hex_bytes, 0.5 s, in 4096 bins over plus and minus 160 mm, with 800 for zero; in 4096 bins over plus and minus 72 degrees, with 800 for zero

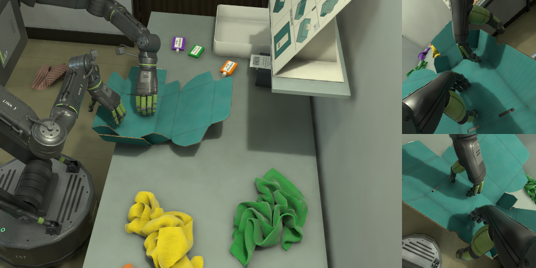R -280 1183 1170, -28 96 2, 96 28 -8, 83, tips 14 -2 124, 21 96 125, 4 96 125, -12 96 121, -27 95 107. L -154 1211 1245, 3 100 -1, 7 1 100, 58, tips 12 -11 124, 21 -84 125, 5 -84 125, -12 -86 122, -28 -88 109. Base. Camera 2028, 3 74 68, 100 -4 0

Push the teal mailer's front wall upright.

805A2A8298008008002268008008008008008008008008008008008008008008008048007FD80080080053582A8128078008008007F27EE7F9800800800800800800800800800
